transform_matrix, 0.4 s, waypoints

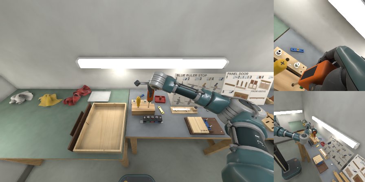R 587 -95 237, 0 -4 -100, 100 1 0, 36, tips 17 21 124, 20 72 126, 4 72 125, -13 68 122, -28 68 109. Base. Head 0 45. Camera 136 -4 713, 70 0 -71, 0 -100 0
matrix: -0.009 1.000 0.001 0.587 0.999 0.009 -0.035 -0.095 -0.035 0.001 -0.999 0.237; gripper: 0.036; thumb: 0.017 0.021 0.124; index: 0.020 0.072 0.126; middle: 0.004 0.072 0.125; ring: -0.013 0.068 0.122; little: -0.028 0.068 0.109
base: 0.000 0.000 0.000
head: 0.001 0.787

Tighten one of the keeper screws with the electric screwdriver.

matrix: -0.010 1.000 0.011 0.538 0.999 0.010 -0.036 -0.130 -0.036 0.010 -0.999 0.287; gripper: 0.021; thumb: 0.017 0.055 0.112; index: 0.020 0.052 0.120; middle: 0.004 0.061 0.122; ring: -0.012 0.064 0.120
